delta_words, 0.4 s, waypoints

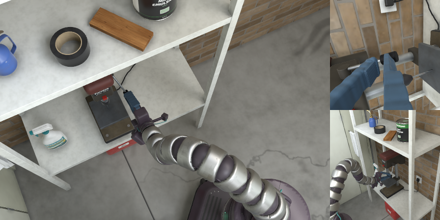R -149 1503 602, -45 31 84, 15 95 -27, 12. Camera 2319, 1 94 34, 100 -1 0

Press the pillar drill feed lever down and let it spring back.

R left 2 down 3 away 3 tipaway 0
